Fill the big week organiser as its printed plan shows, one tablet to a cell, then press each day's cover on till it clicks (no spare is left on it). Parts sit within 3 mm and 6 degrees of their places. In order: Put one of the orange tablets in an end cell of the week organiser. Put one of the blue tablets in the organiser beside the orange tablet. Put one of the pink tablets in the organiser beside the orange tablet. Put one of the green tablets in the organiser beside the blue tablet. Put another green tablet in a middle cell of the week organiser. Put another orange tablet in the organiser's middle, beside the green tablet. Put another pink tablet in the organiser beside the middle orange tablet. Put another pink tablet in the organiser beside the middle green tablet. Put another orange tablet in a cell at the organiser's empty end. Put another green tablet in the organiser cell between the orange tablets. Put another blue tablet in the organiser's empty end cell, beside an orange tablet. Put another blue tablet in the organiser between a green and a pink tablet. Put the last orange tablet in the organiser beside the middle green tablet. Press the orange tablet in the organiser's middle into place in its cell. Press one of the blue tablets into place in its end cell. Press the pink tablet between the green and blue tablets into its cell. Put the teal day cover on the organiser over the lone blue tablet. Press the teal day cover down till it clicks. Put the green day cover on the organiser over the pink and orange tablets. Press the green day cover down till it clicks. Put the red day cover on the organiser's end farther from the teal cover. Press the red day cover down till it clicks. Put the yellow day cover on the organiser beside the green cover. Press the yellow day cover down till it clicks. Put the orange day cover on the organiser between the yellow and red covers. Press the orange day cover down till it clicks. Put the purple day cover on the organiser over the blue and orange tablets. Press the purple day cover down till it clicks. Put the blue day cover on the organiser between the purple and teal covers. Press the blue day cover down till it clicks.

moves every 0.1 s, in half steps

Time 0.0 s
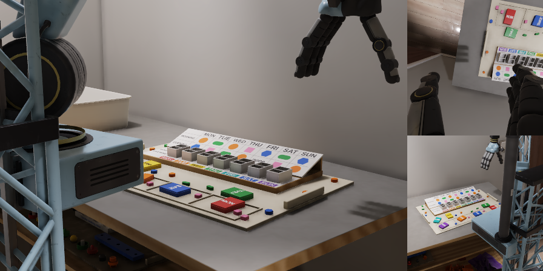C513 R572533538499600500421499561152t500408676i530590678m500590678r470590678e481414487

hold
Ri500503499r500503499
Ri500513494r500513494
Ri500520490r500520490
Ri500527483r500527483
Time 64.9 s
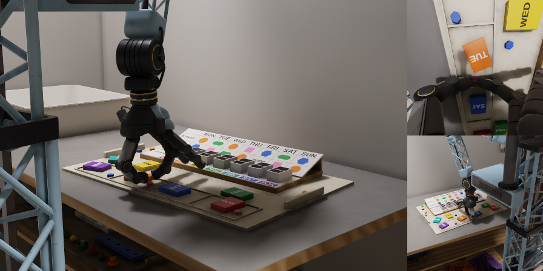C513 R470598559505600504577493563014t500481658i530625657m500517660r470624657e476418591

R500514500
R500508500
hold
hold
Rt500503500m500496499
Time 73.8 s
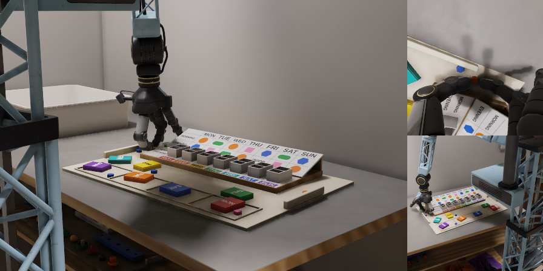C513 R464599642503600506538493592016t500479658i530625657m500518660r470622660e459421597

R500502500
hold
Rt500504500m500497500r500503497
Rt500505500m500495500
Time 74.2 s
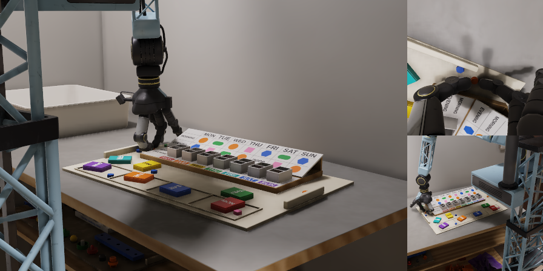C513 R463599642503600506538493592013t500481658i530625657m500517660r470621660e459421597

Rt500505500m500495500
Rt500504500m500495500
Rt500500499m500498499
Rt500501498i500495504m500497497r500501499
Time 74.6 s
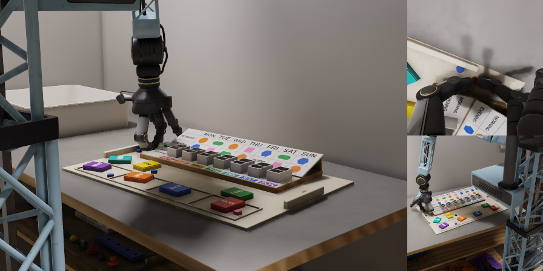C513 R463599642503600506538493592009t500483659i530625657m500515661r470621660e459421597

Ri500493506r500499501
Rt500502499i500493506m500496498r500498502
Ri500493505r500498501
Ri500493505r500498501
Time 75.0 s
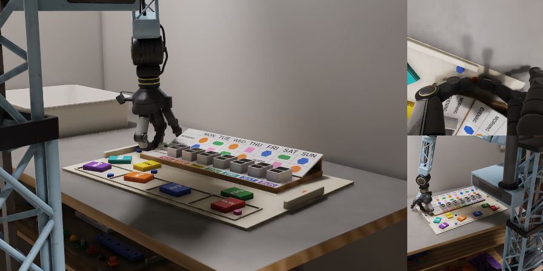C513 R463599642503600506538493592009t500483658i530617663m500514660r470618663e459421597

Ri500494504r500498501
R500498500r500495504
R502490497500498500500
R505480494500494500500t500503499i500499501r500495503
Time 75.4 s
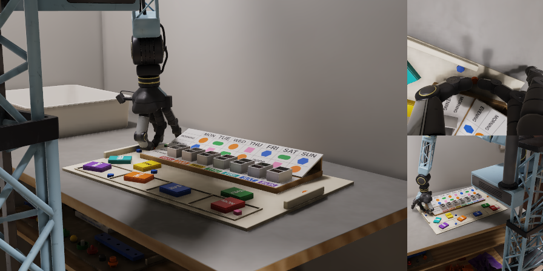C513 R464599641503600506538493592009t500482658i530611667m500514660r470614666e459421597

R514470485500484500500r500499501
R522466474500472500500r500499500
R536466462497458500500
R547468450497444500500
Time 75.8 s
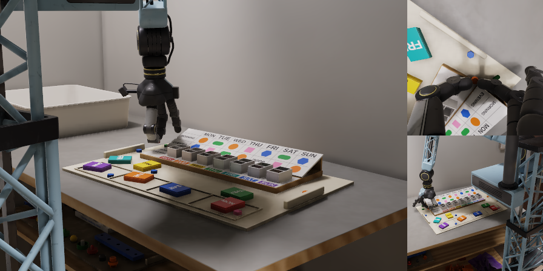C513 R469592636501600506516494599009t500483658i530611668m500514660r470611668e465414593

R557472440497434500500
R561476435497428500500
R559482437497430500500
R552488444497436500500
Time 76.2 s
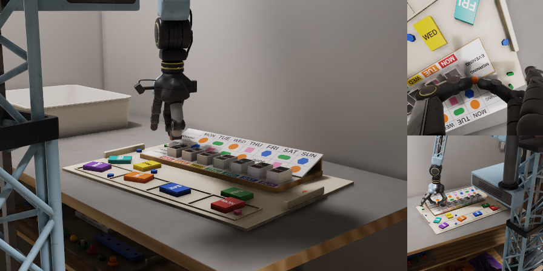C513 R480587623498600505468495595009t500483658i530611668m500514660r470611667e483408584

R541498455498450499500
R529508467498464499500
R516512482498480499500
R509512492497492500500
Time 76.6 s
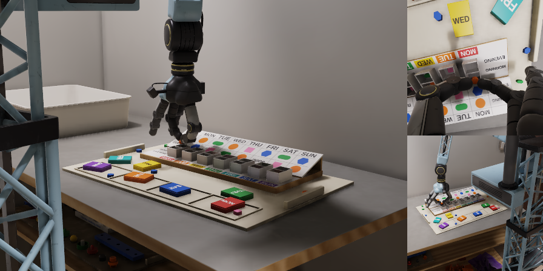C513 R485588618498600504448496585009t500483658i530611668m500514660r470611667e492408580

hold
hold
R500500500
hold
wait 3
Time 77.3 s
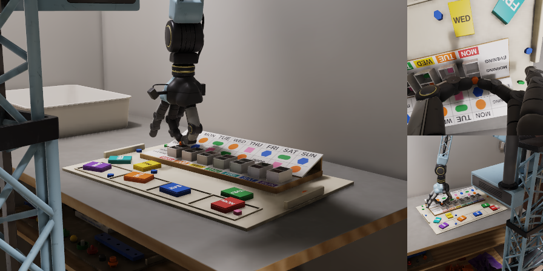C513 R486589617498600503447496585009t500483658i530611668m500514660r470611667e493409580

R500506497
R500514497501498498500t500502499m500497499
R500512497t500501500m500499500
Rt500499500m500501500
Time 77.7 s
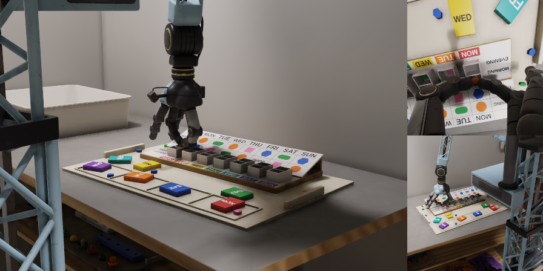C513 R486591617498600503447496584009t500483658i530611668m500515661r470611667e491410581

hold
Rt500498500m500501500
Rm500502500
Rt500497501
hold
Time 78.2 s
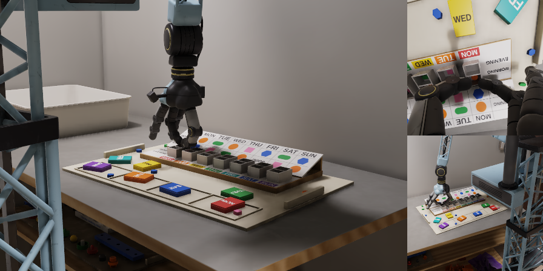C513 R485591617498600503447496584012t500481658i530611668m500517660r470611667e491410581

hold
R499490512502510501500t500497501m500501500
R498480526502522501500t500495500m500503500
R496474552503540500500t500496500i500503498m500503500r500503498
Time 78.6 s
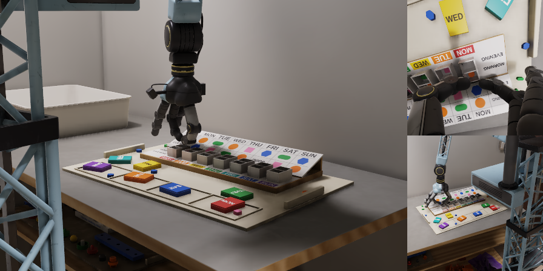C513 R485588620498600504455496589018t500478659i530611668m500518660r470611667e491409581

R494476575502556497500t500499500i500508494r500508494
R492478598504572495500i500511492r500510493
R490480610502584494500t500501499i500509493r500509493e420510540
R491482616503588492500i500506495r500506495e412520544
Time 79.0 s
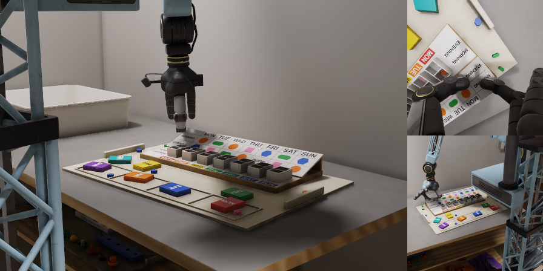C513 R484584640504600505505495600019t500477658i530622660m500520661r470621660e479409586

R492488614502586491500r500504497
R491512596500572493500i500504496
R493540570501552496500
R500556537501528496500
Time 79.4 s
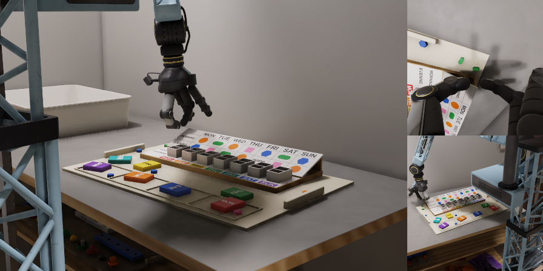C513 R483588657510600501549494587019t500478658i530622660m500520661r470625657e466419595

R502554517502510497500i500504496
R500538503501502498500
R500522497
R501508498i500505496
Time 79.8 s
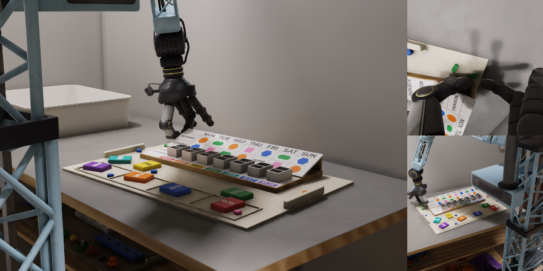C513 R483595658511599501551494586019t500478658i530622660m500520661r470624657e463427598

hold
Ri500502498
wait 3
R500500500
hold
hold
R498510499
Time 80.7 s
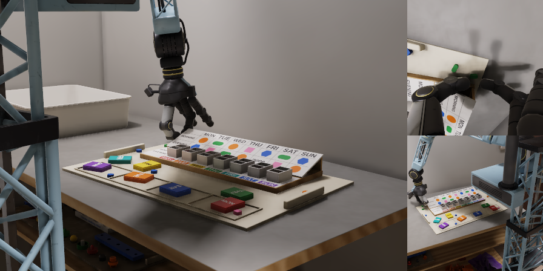C513 R483595658511599501551493586019t500478658i530625657m500520661r470624657e463427598

R498520499
R498524499
R502516501
hold
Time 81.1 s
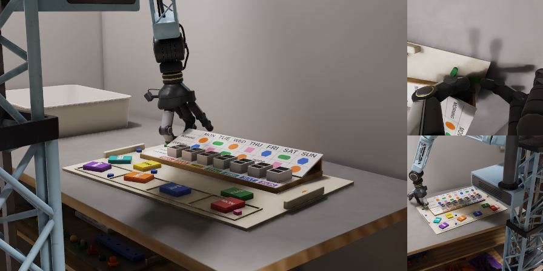C513 R483599658511599501551493586019t500478658i530625657m500520661r470624657e463430599

hold
hold
Rt500503500m500496499
Rt500505500m500494499
hold
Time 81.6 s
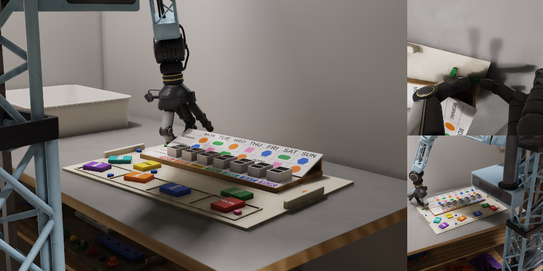C513 R483599658511599501551493586014t500480658i530625657m500517660r470624657e463431599

Rt500504500m500495500
Rt500500499i500499501m500498498
Ri500494505m500497498r500497503
Ri500493506r500495504
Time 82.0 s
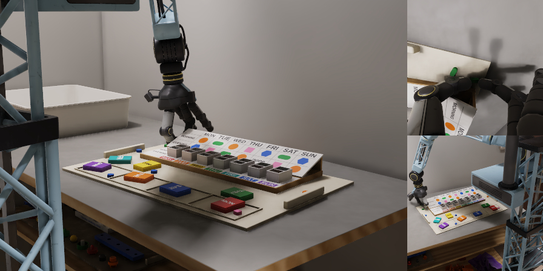C513 R483599658511599501551493586013t500480658i530623658m500516660r470624658e463431599

Rt500502499i500493506m500496499r500494505
Ri500493505r500495504
Ri500496503r500494504
Ri500497502r500495504
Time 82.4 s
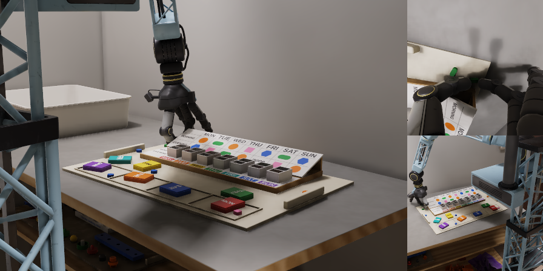C513 R483599658511599501551493586012t500480658i530614665m500515660r470616664e463431599

R500498500i500497502r500495503
R500482500
R501460498
R501430496i500498501r500499501
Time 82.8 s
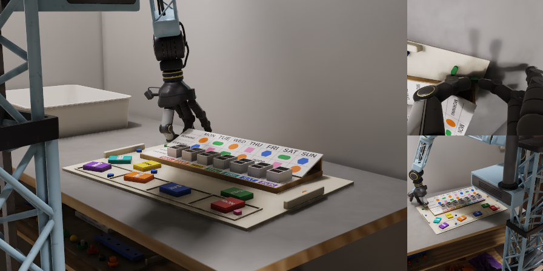C513 R483596658511599501550493586012t500480658i530612667m500515660r470611667e463428598

R504412488500492500500
R511426456500466500500
R521456418500438500500
R528488389497416500500
